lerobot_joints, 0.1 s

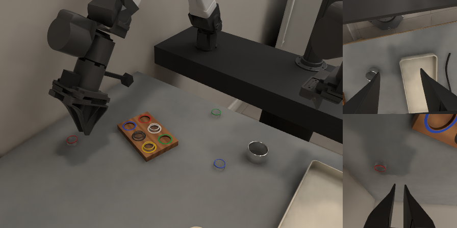R joints 2 30 99 13 89 0, 554 -283 60, 61 3 -79, -4 100 1, 16. L joints 34 5 106 66 91 32, 268 133 141, 4 -1 -100, 4 100 -1, 75. Camera 790 143 480, -60 -48 -64, -63 78 1
{"right_j1.pos": 1.8, "right_j2.pos": 30.1, "right_j3.pos": 99.0, "right_j4.pos": 13.3, "right_j5.pos": 89.3, "right_j6.pos": -0.1, "right_grip.pos": 22, "left_j1.pos": 34.2, "left_j2.pos": 5.5, "left_j3.pos": 106.4, "left_j4.pos": 66.0, "left_j5.pos": 90.7, "left_j6.pos": 31.7, "left_grip.pos": 100}

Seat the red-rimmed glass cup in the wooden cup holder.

{"right_j1.pos": -1.6, "right_j2.pos": 33.9, "right_j3.pos": 93.7, "right_j4.pos": 15.0, "right_j5.pos": 89.3, "right_j6.pos": -0.6, "right_grip.pos": 22, "left_j1.pos": 34.2, "left_j2.pos": 5.5, "left_j3.pos": 106.4, "left_j4.pos": 66.0, "left_j5.pos": 90.7, "left_j6.pos": 31.7, "left_grip.pos": 100}
